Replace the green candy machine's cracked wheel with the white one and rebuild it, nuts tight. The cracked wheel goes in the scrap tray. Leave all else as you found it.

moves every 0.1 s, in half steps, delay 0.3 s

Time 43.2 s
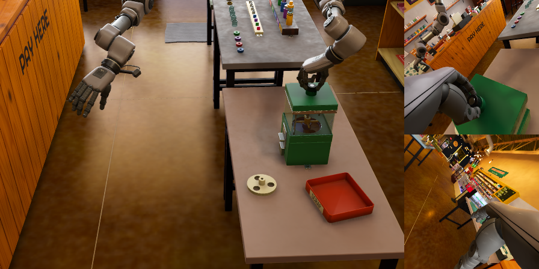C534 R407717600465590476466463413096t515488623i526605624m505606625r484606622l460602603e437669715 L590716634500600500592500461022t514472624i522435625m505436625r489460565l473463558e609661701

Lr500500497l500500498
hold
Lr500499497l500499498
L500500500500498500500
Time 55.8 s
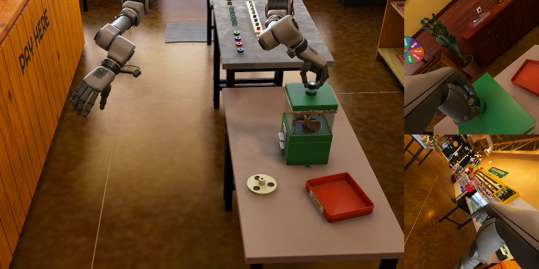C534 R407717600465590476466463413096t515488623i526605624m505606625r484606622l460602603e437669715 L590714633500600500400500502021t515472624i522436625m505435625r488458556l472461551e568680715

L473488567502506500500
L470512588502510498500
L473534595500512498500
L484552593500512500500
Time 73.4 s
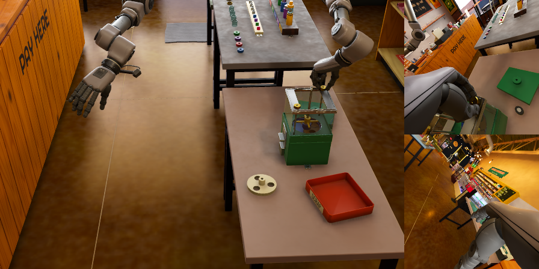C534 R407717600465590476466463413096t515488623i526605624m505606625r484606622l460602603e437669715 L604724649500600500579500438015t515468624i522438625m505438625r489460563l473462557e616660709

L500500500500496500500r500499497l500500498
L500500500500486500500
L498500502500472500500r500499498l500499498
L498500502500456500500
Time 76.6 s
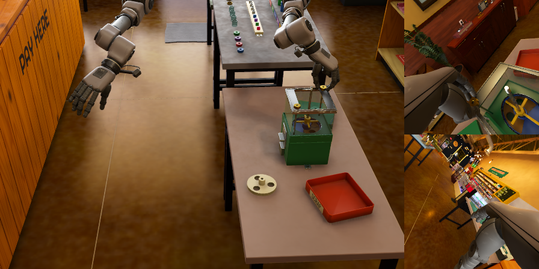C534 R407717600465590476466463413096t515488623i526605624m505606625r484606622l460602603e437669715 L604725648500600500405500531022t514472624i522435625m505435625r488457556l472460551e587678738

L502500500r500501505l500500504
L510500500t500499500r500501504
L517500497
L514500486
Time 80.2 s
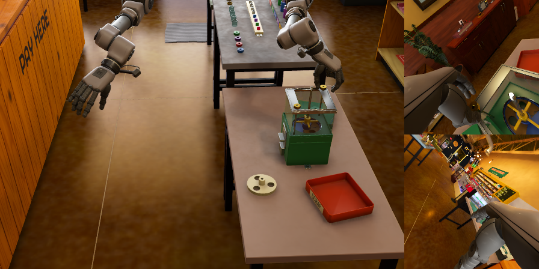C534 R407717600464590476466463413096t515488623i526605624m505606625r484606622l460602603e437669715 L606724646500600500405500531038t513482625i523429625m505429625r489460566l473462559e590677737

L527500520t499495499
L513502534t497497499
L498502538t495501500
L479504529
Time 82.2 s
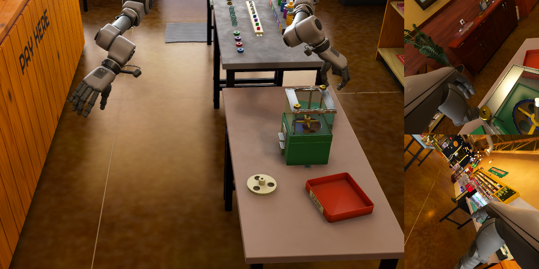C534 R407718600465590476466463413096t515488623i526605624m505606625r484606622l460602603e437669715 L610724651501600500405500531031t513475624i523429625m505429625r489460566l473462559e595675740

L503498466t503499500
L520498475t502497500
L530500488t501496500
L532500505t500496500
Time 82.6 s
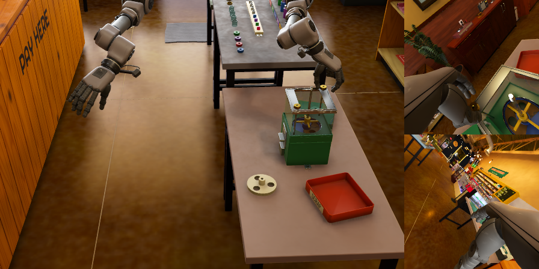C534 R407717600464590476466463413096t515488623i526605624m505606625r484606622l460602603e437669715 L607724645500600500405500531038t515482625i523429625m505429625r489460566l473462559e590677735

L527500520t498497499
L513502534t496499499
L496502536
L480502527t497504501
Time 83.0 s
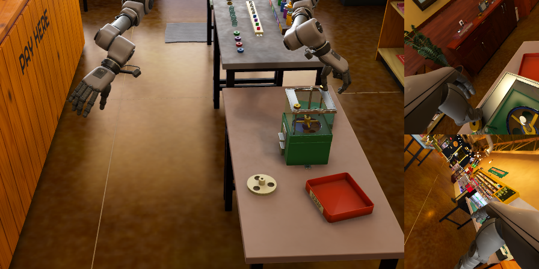C534 R407717600465590476466463413096t515488623i526605624m505606625r484606622l460602603e437669715 L612724644500600500405500531032t518476625i523429625m505429625r489460566l473462559e595675734

L468500513t499505501
L466500495t500505501
L469500481t502504501
L474500484t503501500
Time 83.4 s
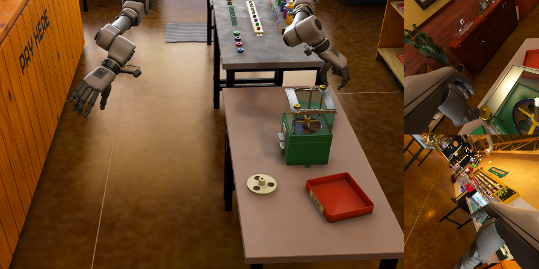C534 R407718600465590476466463413096t515488623i526605624m505606625r484606622l460602603e437669715 L611724651500600500405500531030t513474624i523429625m505429625r489460566l473462559e597674740

L481500495t503499500
L487502504t501498500
hold
hold
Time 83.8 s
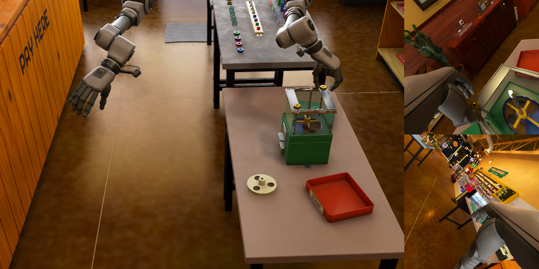C534 R407717600464590476466463413096t515488623i526605624m505606625r484606622l460602603e437669715 L605724648500600500405500531035t514479625i523429625m505429625r489460566l473462559e589677738

Lt500499500
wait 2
L500500500500508500500t500495500i500502501m500504500
L500500500500514500500t500494500i500504501m500505500
L502500500500506500500t500494500i500505500m500505500
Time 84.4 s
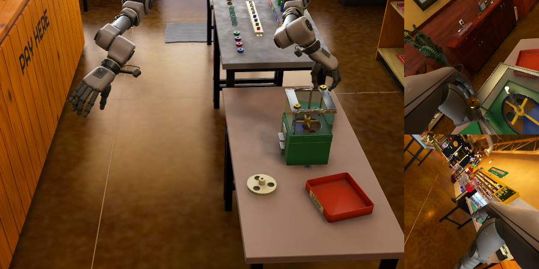C534 R407717600465590476466463413096t515488623i526605624m505606625r484606622l460602603e437669715 L604724649500600500405500531033t515478625i523429625m505429625r489460566l473462559e587678738

L500500500500494500500t500494500i499507500m500505500
L500500498500492500500t500495500i499507500m500505500
L500500500t500500499i499506500m500505500
Li499507499m500500499
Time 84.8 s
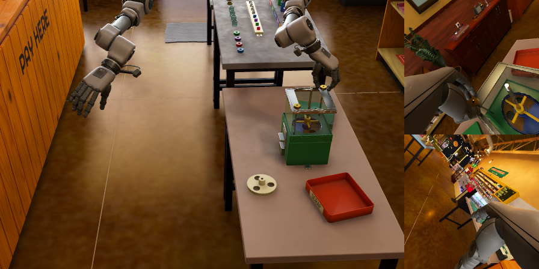C534 R407717600465590476466463413096t515488623i526605624m505606625r484606622l460602603e437669715 L604724649500600500407500536022t515472625i522433626m505435625r489460566l473462559e588677740

Lt501491498i500504499m500502499
Lt501484496i500504498m500505498r500500497l500500498
L500500500500496500500i500504498
L500500500500476500500t501487497i500506498r500500497l500500497
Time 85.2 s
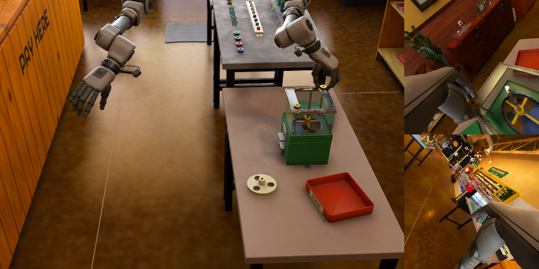C534 R407717600465590476466463413096t515488623i526605624m505606625r484606622l460602603e437669715 L604724649500600500406500533018t515471624i522439626m505437625r489460566l473462559e588677739

L502500500500456500500r500500497
L500500498500446500500l500500498
L500498498500448500500r500500497l500500498
L500494500500468500500
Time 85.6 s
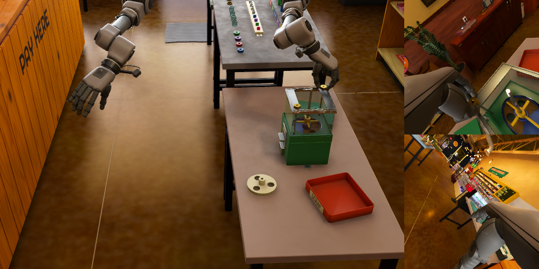C534 R407717600465590476466463413096t515488623i526605624m505606625r484606622l460602603e437669715 L604724649500600500402500521016t515469624i522438626m505438625r489460562l473462556e586678737

L502492500t501486496i499508498m500507497r500499497l500499498
L502494500t502485496l500499498
Li499508497r500499498l500499498
Lt502485495r500499498l500499498
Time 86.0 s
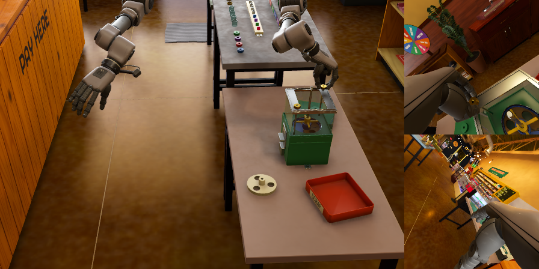C534 R407717600465590476466463413096t515488623i526605624m505606625r484606622l460602603e437669715 L604723649500600500400500491016t515469625i522438626m505437626r489460559l473462554e582679729

Lr500499499
hold
hold
L500490500
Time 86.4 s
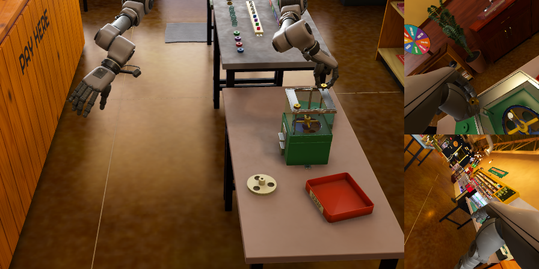C534 R407717600465590476466463413096t515488623i526605624m505606625r484606622l460602603e437669715 L604723649500600500400500492015t515469625i522439625m505438625r488458556l472461552e583679728

L502482502
L513484518500506500500
L524494540500512500500
L527522559502520500500
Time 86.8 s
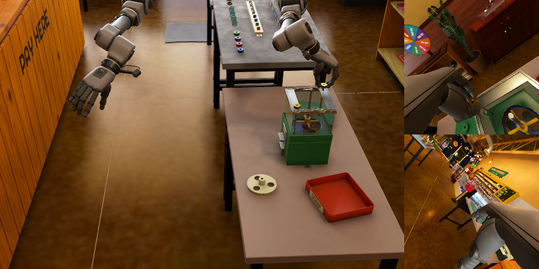C534 R407717600465590476466463413096t515488623i526605624m505606625r484606622l460602603e437669715 L604721649500600500400500492015t515468624i522439625m505438625r488458556l472460551e583679728

L522552566502526500500
L503572557500530500500
L483580544500534500500
L469582528500534500500t501484495i499509498m500508497r500499500l500499500
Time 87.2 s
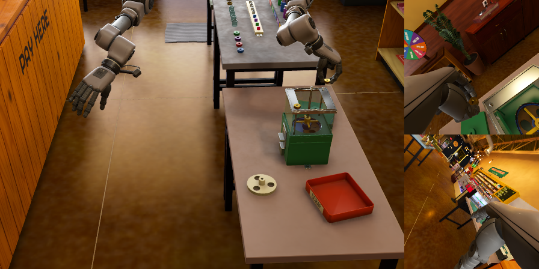C534 R407717600465590476466463413096t515488623i526605624m505606625r484606622l460602603e437669715 L609724658500600501400500503015t515468624i522438625m505438625r488458556l472461551e590677738

L465582519500536498500
L464580511500536498500i499509497
L465582507500534500500
L467588503498534500500
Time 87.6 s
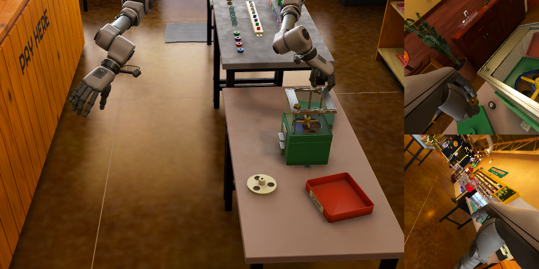C534 R407717600465590476466463413096t515488623i526605624m505606625r484606622l460602603e437669715 L605741666501600501404500528015t515468624i522438626m505438625r488457556l472460551e587675752

L471592502498534500500
L478596501500530500500
L484596498500526500500
L490582498500520500500
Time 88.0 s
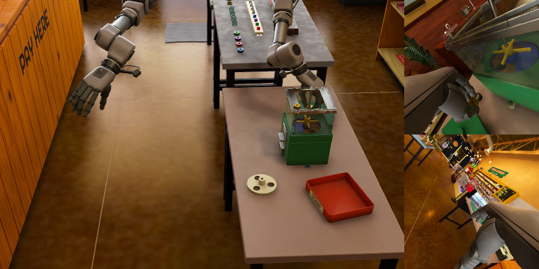C534 R407717600465590476466463413096t515488623i526605624m505606625r484606622l460602603e437669715 L598760668502600501415501552015t514468624i522439625m505438625r488457556l472460551e579677755

L496562501500512500500
L500542500
L500524498498500502500
L500512498
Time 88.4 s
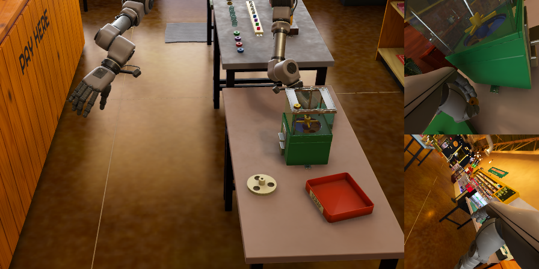C534 R407717600464590476466463413096t515488623i526605624m505606625r484606622l460602603e437669715 L595779668503600502426501567015t514468624i522439625m505438625r488457556l472460551e576679747

hold
hold
hold
hold
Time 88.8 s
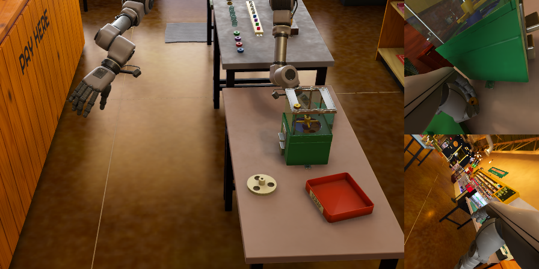C534 R407717600465590476466463413096t515488623i526605624m505606625r484606622l460602603e437669715 L595784668502600501426501567015t514468624i522439625m505438625r488457556l472460551e575680742

hold
L500498500t501492498i500504499m500504498
Lt501500500i500501500m500501500
L500498500t500501500i500499500m500499500
hold
Lt500500499i500499500m500499500
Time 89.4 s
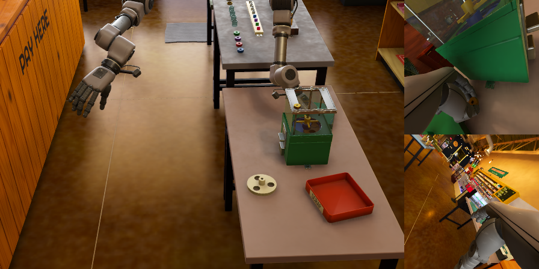C534 R407717600465590476466463413096t515488623i526605624m505606625r484606622l460602603e437669715 L595784668502600501426501567016t514469624i522438626m505437625r488457556l472460551e575680743

Li500499500m500499500
Lt500504500i501495500m500495500
Lt500506500i501493499m500493499r500502504l500502504
Lt500504501i500495500m500496500r500503507l501503505
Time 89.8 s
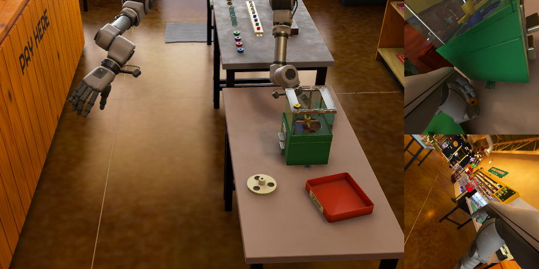C534 R407717600465590476466463413096t515488623i526605624m505606625r484606622l460602603e437669715 L595784668502600501426501567019t515471624i522437626m505436626r488457556l472460551e575680743

Lt500502500i500498500m500499500r500503507l501502506
L500490500r500501505l500501504
L500474500r500500503l500500503
L500448500
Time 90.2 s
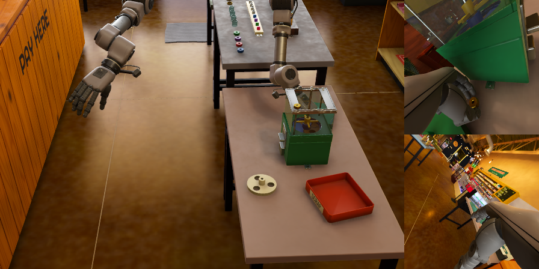C534 R407717600465590476466463413096t515488623i526605624m505606625r484606622l460602603e437669715 L595784668502600501426501567030t514476625i522430625m505430625r489460561l473462555e575680743

L500424500r500500501
L500406502502498502500
L498398502502494502500
L494394499501492504500
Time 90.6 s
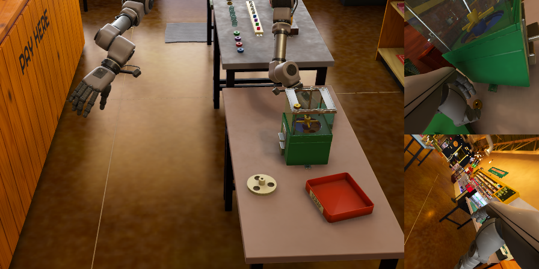C534 R407717600465590476466463413096t515488623i526605624m505606625r484606622l460602603e437669715 L595775668502600500426501567030t514476624i522431625m505430625r489460565l473462559e577678751

L490394496503488507500
L483394495503486509500
L475396494502486510500
L461402490502486510500
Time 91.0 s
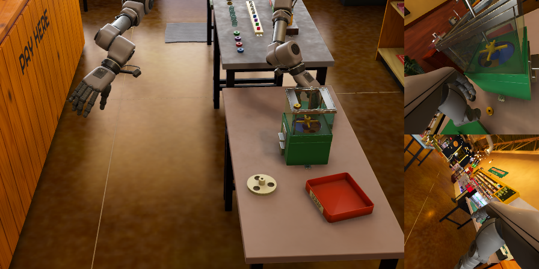C534 R407717600465590476466463413096t515488623i526605624m505606625r484606622l460602603e437669715 L594753668499600501423498564030t514476624i522431625m505430625r489460566l473462559e580675760

L448412484502490510500
L435424478496512510500
L431438473491542509500
L434452472487564506500
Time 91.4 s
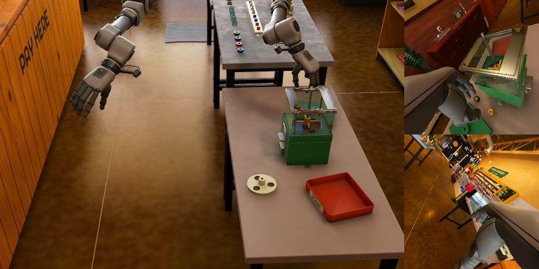C534 R407717600465590476466463413096t515488623i526605624m505606625r484606622l460602603e437669715 L588734667492600502418492556030t514476624i522431625m505430625r489460566l473462559e578675762

L438464468486574502500
L443472463484580500500
L448476460482582497500
L455478453483582495500
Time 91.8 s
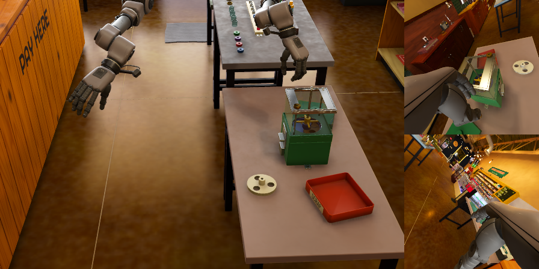C534 R407717600464590476466463413096t515488623i526605624m505606625r484606622l460602603e437669715 L573719662487599500436491576030t514476624i522431625m505430625r489460566l473462559e567675762

L460480447483582493500
L470480443485582494500
L481482440487582492500
L493482438488584488500
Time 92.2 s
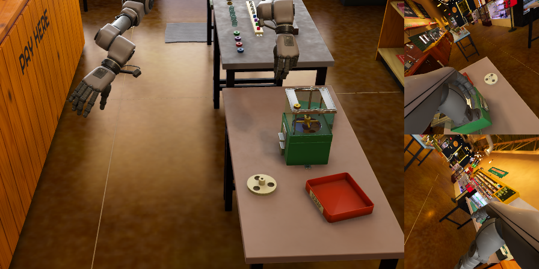C534 R407717600464590476466463413096t515488623i526605624m505606625r484606622l460602603e437669715 L562714653488599496491503600030t514476624i522431625m505430625r489460566l473462559e571676760

L505484440490584488500
L517488444496582489500
L529488444498582488500
L539490445500582488500
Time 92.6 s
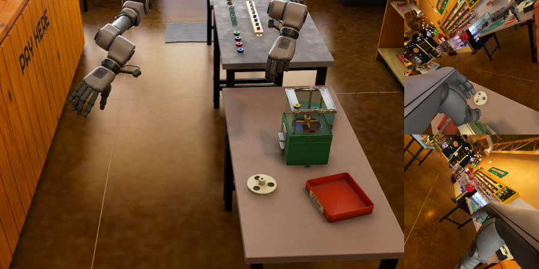C534 R407717600464590476466463413096t515488623i526605624m505606625r484606622l460602603e437669715 L557709639493599491558511581030t514476624i522431625m505430625r489460566l473462559e594676737

L546494448502582490500
L554504452505582491500
L560514455507582491500
L552536468509576495500
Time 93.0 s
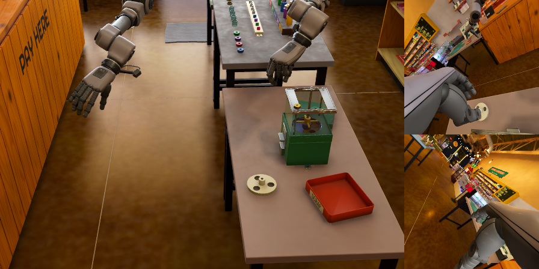C534 R407717600464590476466463413096t515488623i526605624m505606625r484606622l460602603e437669715 L562707629497600493592505538030t514476624i522431625m505430625r489460566l473462559e603670718

L539558482507566497500
L521564493504544499500
L506556499503518496500t501499500i500501500m500501500
L502544500503504496500t501496500i500505500m500505500
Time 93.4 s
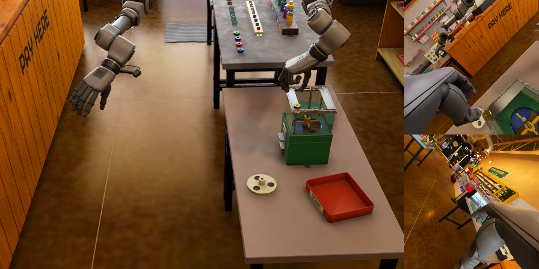C534 R407717600464590475466463413096t515488623i526605624m505606625r484606622l460602603e437669715 L574711620499600498598500480030t514476624i522431625m505430625r489460566l473462559e597665693

L500528500t500495500m500505500
L500514500t500496500i499505500m500505500
Lt500496500i499505500m500505500
Lt500501500i499505500m500505500
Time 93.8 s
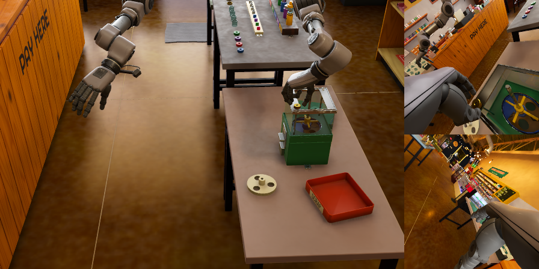C534 R407717600464590476466463413096t515488623i526605624m505606625r484606622l460602603e437669715 L576723619500600500592501460027t515475624i522432625m505432625r489460566l473462559e588663684

Li500501500m500506500
Lt501491498i500505498m500504498
Lt502478493i499510496m500508495r500500497l500500498
Lt503472490i499513495m500511494
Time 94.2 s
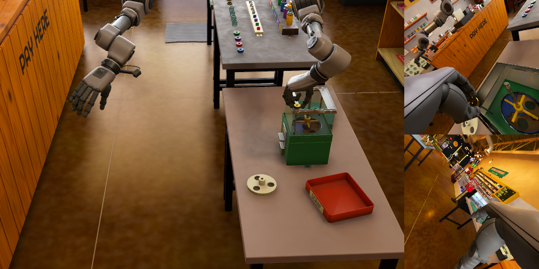C534 R407717600465590476466463413096t515488623i526605624m505606625r484606622l460602603e437669715 L576724619500600500592500461019t515472624i522437626m505438626r489460566l473462559e587663684

Lt503478493i499511497m500509496r500500497l500500497
Li499511496m500509496r500500497
Lt503479493i499512496l500500498
Lt503478492m500510495r500500497l500500498
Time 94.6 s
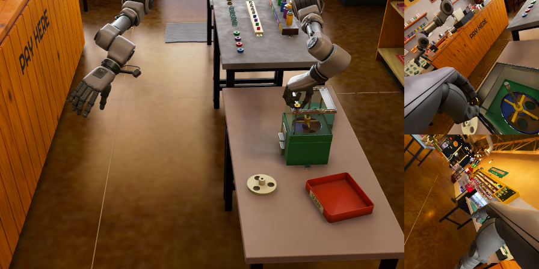C534 R407717600465590476466463413096t515488623i526605624m505606625r484606622l460602603e437669715 L576725619500600500592500461015t515469624i522439625m505440625r489460563l473462558e587663684

Lr500499497l500500498
Lt503477491i499513495m500511495l500499498
L500500500500492500500t503476491r500499498l500499498
L500500500500482500500r500499498l500499498
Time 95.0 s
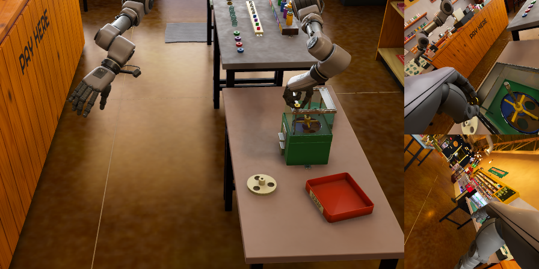C534 R407717600465590476466463413096t515488623i526605624m505606625r484606622l460602603e437669715 L576724619500600500592500461015t515469624i522439625m505440625r489460560l473462555e587663684

L500500500500468500500t503475491i499514495
L500500500500452500500t503474490m500512494r500499499l500499499
L500500500498428500500t503473489i499515495r500499499
L500502500498408500500t503472488i499516494m500513493l500499499
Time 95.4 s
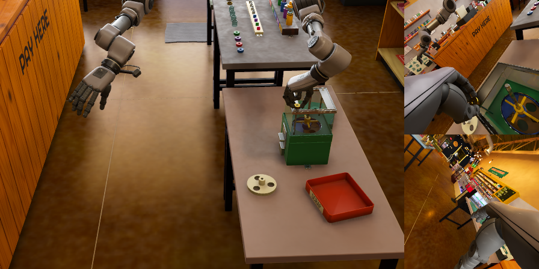C534 R407717600465590476466463413096t515488623i526605624m505606625r484606622l460602603e437669715 L576724619500600500594500467015t515469624i522439625m505440625r488459557l473461552e589664685

L500502500498398500500
L498502500500392502500
L498502500498392502500
L498500500498394500500
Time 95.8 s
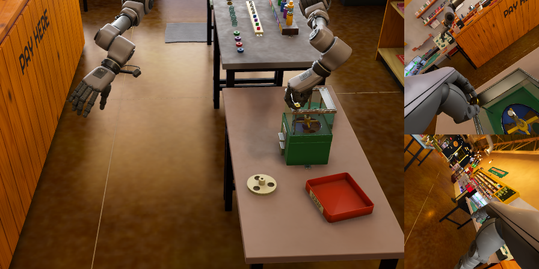C534 R407717600465590476466463413096t515488623i526605624m505606625r484606622l460602603e437669715 L576724619501600500599499517014t515468624i522438625m505440625r488457556l472460551e598667699

L498500498498394500500
L498502498498394500500
L498502498498394498500
L498502498500392498500
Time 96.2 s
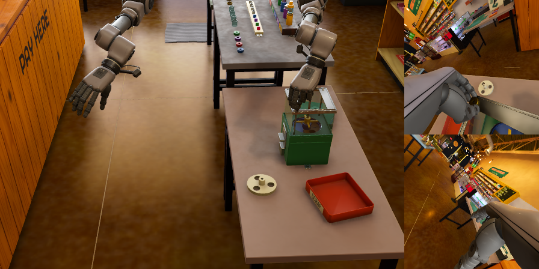C534 R407717600465590476466463413096t515488623i526605624m505606625r484606622l460602603e437669715 L576724619500600501556499583014t515468623i522438625m505439625r488457555l472460551e597673718

L500502498500394498500
L500502498501392496500
L500502498501392496500
L500500498500390498500
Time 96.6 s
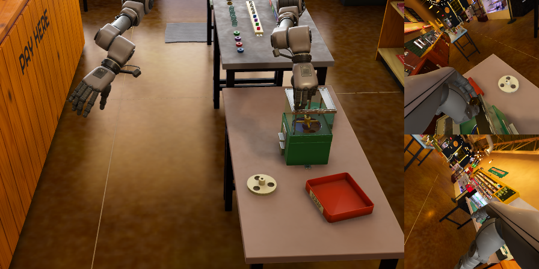C534 R407717600465590476466463413096t515488623i526605624m505606625r484606622l460602603e437669715 L576724619499600500480499598014t514469624i522439625m505439625r488457555l472460551e577680724

L500500498502394498500
L500500498502394498500t504476491i499513495m500511495
L500500498502424498500t501490497i500506498m500505498
L500500498502460498500t501500500i500499500m500499500
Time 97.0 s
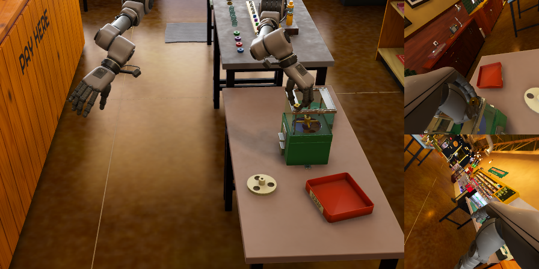C534 R407717600464590476466463413096t515488623i526605624m505606625r484606622l460602603e437669715 L576725619499600499410499544014t514469624i522439625m505440624r488457555l472460551e558678709

L500500500502482498500t500501500
Li500499500
Li500499500m500499500
Lt501501500i500498500m500498500
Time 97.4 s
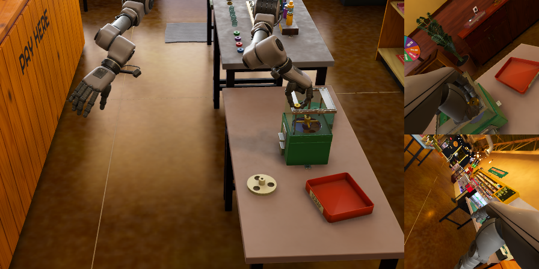C534 R407717600464590476466463413096t515488623i526605624m505606625r484606622l460602603e437669715 L576724618499600499400499499017t514470624i522438625m505439625r488457555l472460551e555675700

Lt501505500i501494500m500493500r500501502l500501502
Lt501508500i501492500m500492500r500501505l500501504
Lt500505500i500495500r500501506l501502505
Lm500498500r500501506l500502505
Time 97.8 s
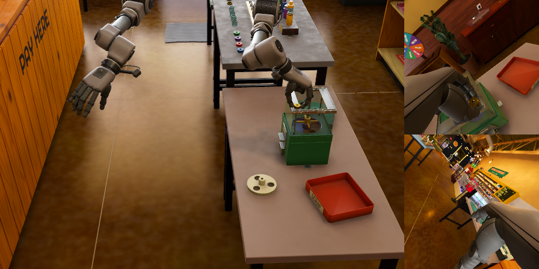C534 R407717600465590476466463413096t515488623i526605624m505606625r484606622l460602603e437669715 L576725618500600500400500497021t514472624i522435625m505436625r488457555l472460551e555675699

L500500498500504500500r500501505l500501504
L500500498500536500500r500501504l500500503
L500498500500574500500
L508500503500566500500
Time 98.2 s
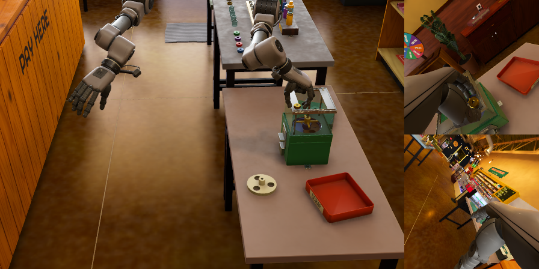C534 R407717600465590476466463413096t515488623i526605624m505606625r484606622l460602603e437669715 L576724618500600500400500497034t515478624i523429625m505429625r489459563l473463557e555675699

L514502498498528500500
L512500486
L507500479t500499500
L510500477500500500500t501497500
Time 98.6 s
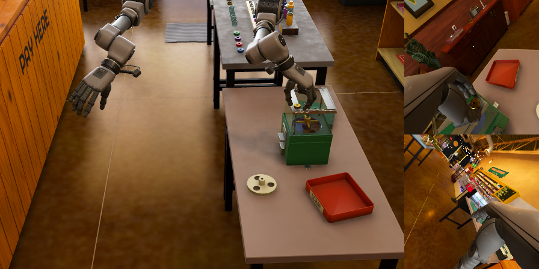C534 R407718601465590476466464413096t515488623i526605624m505606625r484606622l460602603e437669715 L577724618500600500407500536034t515478624i523429625m505429625r489460566l473462559e558678708

L517500480t501496500
L524498488t501495500
L527500498t500494500
L525502510t499495500
